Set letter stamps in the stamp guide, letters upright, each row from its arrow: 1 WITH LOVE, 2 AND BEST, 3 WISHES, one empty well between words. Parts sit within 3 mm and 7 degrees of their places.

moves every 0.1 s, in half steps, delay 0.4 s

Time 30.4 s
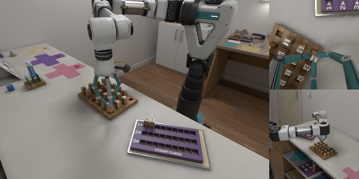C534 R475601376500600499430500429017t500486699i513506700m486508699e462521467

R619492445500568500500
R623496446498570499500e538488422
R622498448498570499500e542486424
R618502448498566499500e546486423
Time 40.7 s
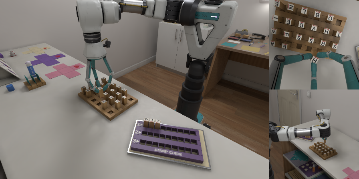C534 R467591386500600500543500410016t500488699i513507700m486508700e460517477

R578496460498588499500
R578498460498588499500
R578498460498590499500
R578498460500590500500e521490446
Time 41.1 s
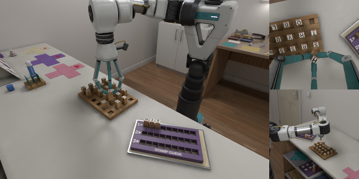C534 R479591380500600501499501400016t500488699i513507700m486508700e463514468

R578498460501588498500e526482445
R578498460501588498500e529482442
R578496460498586499500e528488446
R578498460498584499500e531490441
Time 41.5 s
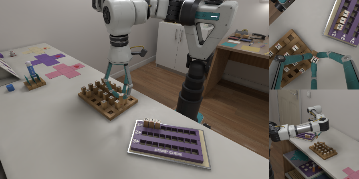C534 R492591373500600500451500413016t500488699i513507700m486508700e466513459

R578498460500580500500e533490444
R576498459500578500500
R578500460500574500500
R578504460500570500500
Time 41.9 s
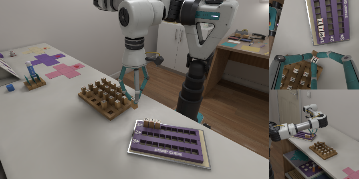C534 R505591366500600500415500448016t500488699i513507700m486508700e471510449

R575508461498562499500
R572512464498552499500
R556510473498538499500
R533506484500522500500
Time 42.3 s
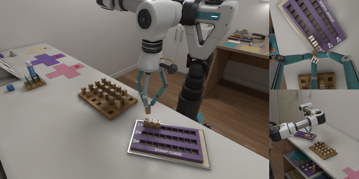C534 R517591359500600500401500490016t500488699i513507700m486508700e477508439

R515502493
hold
hold
hold
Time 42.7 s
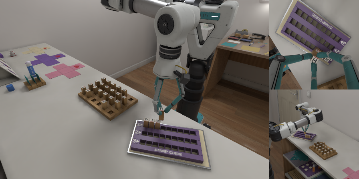C534 R528593353501600500402501518016t500488699i513507700m486508700e483509432

R507508498502502507500
R510522497502502511500
R512538496502502511500e522504474
R507546498502502507500e514516479
R504544499
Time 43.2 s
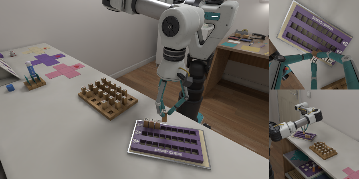C534 R529593352501600500402501521016t500488699i513507700m486508700e483509431

R502540501
R501536503
R502532501
R502522501
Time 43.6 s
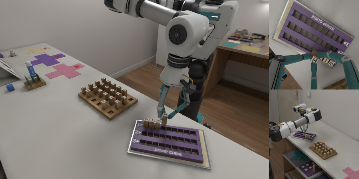C534 R529600352495600501403495522016t500488699i513507700m486508700e486510428

hold
hold
hold
hold
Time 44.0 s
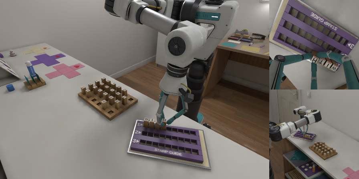C534 R529605352495600502403495522016t500488699i513507700m486508700e486513428

Rt500501500i496500499m504499499
Rt500499500i500500501m500500501
Ri501500500m499501500
Rt500498500i501501500m499501500
Rt500497500i502501499m498501499
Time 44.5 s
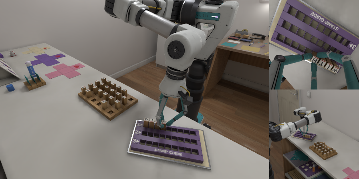C534 R529607352495600501403495522016t500488699i513507700m486508700e486514427

Rt500497500i502502500m498501500
Rt500495500i503502500m497502500
Ri502501500m499501500
Ri501501500
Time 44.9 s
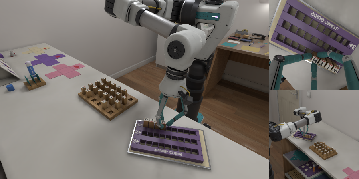C534 R529607352495600501403495522020t500486699i515508700m484509700e486514427

hold
R504486501
R502464501500496500500
R494446511500488500500
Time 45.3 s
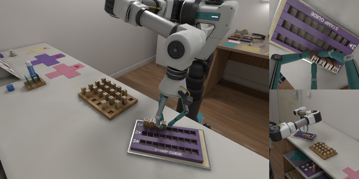C534 R529607352495600501403495522027t500481699i518510700m482510700e486514427

R482444528502472501500
R467454546503458499500e467476546
R457474557503448499500
R450486563503442497500
R449496567503436497500
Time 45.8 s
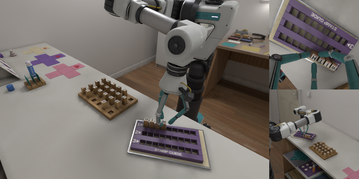C534 R529602353495600501402495519027t500481699i517510700m482510700e484511430

R449496567503432499500
R449498567503428499500
R449498567503426499500
R449498567504422499500e461510575
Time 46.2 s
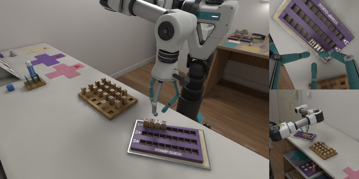C534 R521597362496600501401496489027t500481699i517510700m482510700e476509441

R449498567504420499500e464506578
R449498567504418499500e468504578
R450498565503418497500
R449498567503418497500
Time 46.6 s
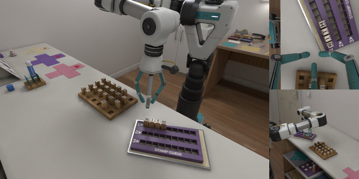C534 R512597373497600500414497449027t500481699i517510700m482510700e468511453

R449498567503416499500
R449498567503416499500
R449498567503418499500
R449498567503420499500e486510588
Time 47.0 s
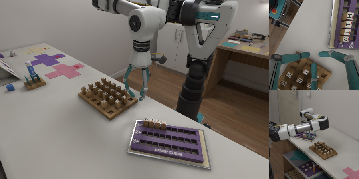C534 R503597384498600500446499416027t500481699i517510700m482510700e463512467

R447498566501422498500
R449498567501422498500
R449498567501426498500
R450498565502428501500
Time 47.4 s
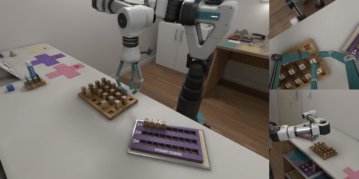C534 R494597395499600500491500400027t500481699i517510700m482510700e460515481

R450498565502434501500
R451502566500438500500
R453512562500446500500
R461524552500454500500
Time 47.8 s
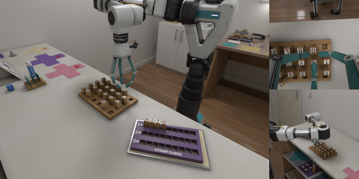C534 R485597407500600500535500406027t500481699i517510700m482510700e459517496

R475526536502466501500
R487518519
hold
hold
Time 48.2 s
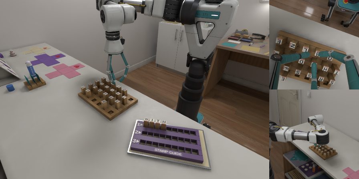C534 R476599417500600500565499424027t500481699i517510700m482510700e460521509

hold
hold
R504508501
R504518501
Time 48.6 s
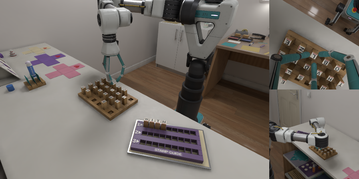C534 R474602421500600500573500432027t500481699i517510700m482510700e460522511

R502524501
R502524501
R502516501
hold
hold
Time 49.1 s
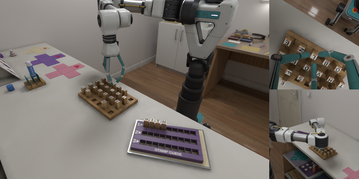C534 R474604421500600501573500432027t500481699i517510700m482510700e460523511

hold
Rt500502501i497498500m503498500
R504498499t500504501i495497500m505497500
Rt500505500i495497500m505497500
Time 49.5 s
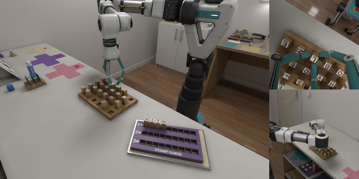C534 R473607421500600500573500432027t500481699i517510700m482510700e460524511

Rt500507500i495497500m505497500
Rt500506499i499500499m501500499
R502498501t500503499i495498498m505498498
R502494501t500503498i492496497m508496497
R502470501500502500500t500501499m509496497
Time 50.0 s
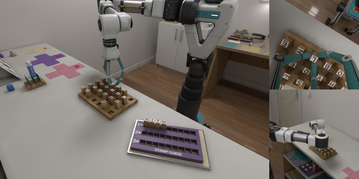C534 R474607421500600500573500432019t500485700i514508700m486508700e460524510

R503444499498506499500m508497498
R509422493498520499500i493498498m507498498
R518418485500534500500t500502499i493499498
R535432468500548500500e497468465
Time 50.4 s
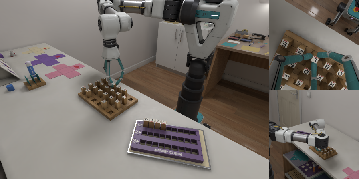C534 R473606421500600501573500432015t500488699i513506700m486507700e460523511

R550454450502556501500
R562474437500560500500
R567488430500564500500
R569494431500568500500
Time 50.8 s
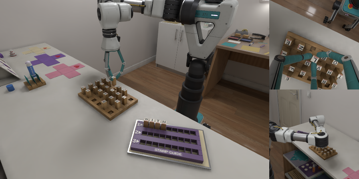C534 R476594418500600500561500421015t500488699i513507700m486507700e460519509

R570496429500572500500e501480418
R570498429498576499500
R569498431498578499500
R569498431498580499500
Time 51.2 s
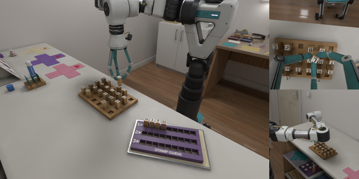C534 R484591409500600500533500406015t500488699i513507700m486507700e459516499

R569498431498582499500t500501500i492499498m508499498
R569498431498582499500e519488416
R569498431500584500500e524484415
R569498431500582500500e528484414
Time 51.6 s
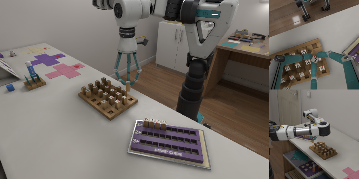C534 R497591396500600500485500401015t500488699i513507700m486507700e461512480

R570496429498582499500e531484420
R569498431498580499500
R567498430498580499500
R567498430499578497500
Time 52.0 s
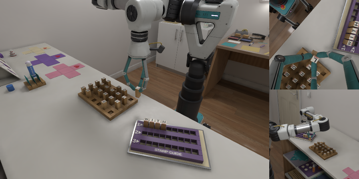C534 R508591384500600500441500419015t500488699i513507700m487507700e465510464

R570498429498576499500
R569498431498572499500e548492424
R569498431500568500500e552490425
R569500431500564500500e556492426
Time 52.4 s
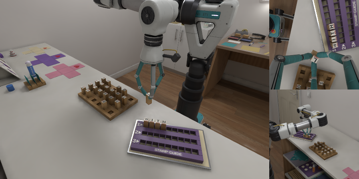C534 R519591372500600500411500454015t500488699i513507700m487507700e471508450

R568506433498558499500e554502430
R562510437498552499500e552504438
R555512447498542499500
R536508464498528499500
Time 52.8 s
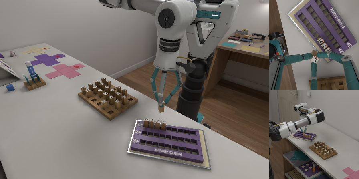C534 R530591360500600500400500493015t500488699i513507700m487507700e480506436

hold
R508500494
hold
hold
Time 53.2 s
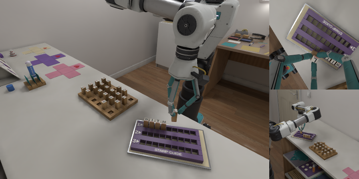C534 R539593351501600500402501519015t500488699i513507700m487507700e488506427

R506510500501500509500
R509522499502502513500
R511536500502502513500
R508546501
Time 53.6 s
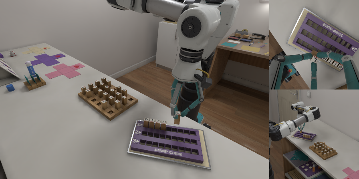C534 R540593350501600499402501521015t500488699i513507700m487507700e489507426

R504546501501500504500
R502542501
R503536499
R504532499
